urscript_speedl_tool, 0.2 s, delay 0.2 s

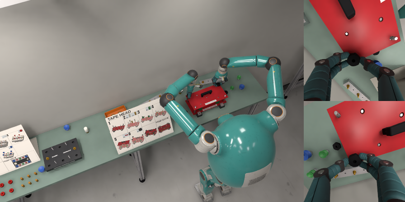R 437 1662 1241, -1 100 0, -99 -1 -10, 22, tips 0 -21 145, 12 19 146, -12 18 146. L 211 1662 1145, -1 100 1, -16 1 -99, 22, tips 0 20 145, 12 -19 146, -12 -19 146. Base. Camera 2639, -3 83 55, 100 4 0

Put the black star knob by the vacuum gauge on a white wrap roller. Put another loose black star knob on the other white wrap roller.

speedl(in_tool([0.000, 0.000, 0.000, -0.03, -0.02, -1.18]), a=5) # right
rq_move(197) # right
set_thumb([0.000, -0.015, 0.002]) # right
set_index([0.000, 0.015, 0.001]) # right
set_middle([0.000, 0.013, 0.001]) # right
speedl(in_tool([0.003, 0.003, 0.004, -0.01, -0.01, -1.18]), a=5) # left
rq_move(197) # left
set_thumb([0.000, 0.017, 0.001]) # left
set_index([0.000, -0.013, 0.001]) # left
set_middle([0.000, -0.014, 0.001]) # left
set_base([0.000, 0.000, 0.00])
